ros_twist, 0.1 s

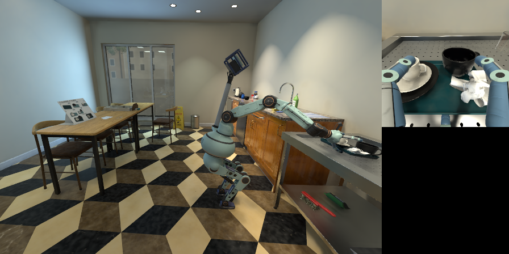R 674 -453 124, 95 -3 -32, -19 -86 -48, 132, tips 0 -72 147, 62 36 147, -68 40 145. Base. Camera -410 -1469 493, 1 96 -27, 100 -1 2

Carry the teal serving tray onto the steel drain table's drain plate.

twist: {linear: {x: -0.031, y: -0.002, z: 0.008}, angular: {x: 0.03, y: 0.17, z: -0.01}}
gripper: {position: 0.142}
thumb: {thumb_x: 0.000, thumb_y: 0.000, thumb_z: 0.000}
index: {index_x: 0.000, index_y: 0.000, index_z: 0.000}
middle: {middle_x: 0.000, middle_y: 0.000, middle_z: 0.000}
cmd_vel: {linear: {x: 0.000, y: 0.000}, angular: {z: 0.00}}
